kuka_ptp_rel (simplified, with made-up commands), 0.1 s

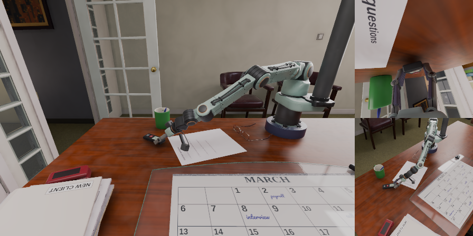R joints -37 84 -23 46 25 31 54, 593 145 32, 61 -41 -68, 55 84 0, 39. Camera 482 758 397, 6 -92 -40, -100 -5 -2

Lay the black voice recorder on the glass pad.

PTP_REL {A1 -1.95, A2 -4.61, A3 0.37, A4 7.68, A5 -1.23, A6 -4.82, A7 -1.15}
GRIP(29.4)
